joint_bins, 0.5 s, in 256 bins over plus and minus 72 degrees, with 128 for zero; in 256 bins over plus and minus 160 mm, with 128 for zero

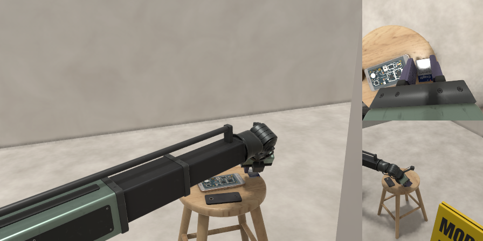R joints -25 142 169 31 -70 -60, 714 409 499, 11 59 -80, 98 -19 -1, 33. Torso joints 175. Camera 327 -470 1009, 17 93 -33, 98 -20 -7

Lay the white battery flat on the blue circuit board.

122 112 112 110 146 169 67 128
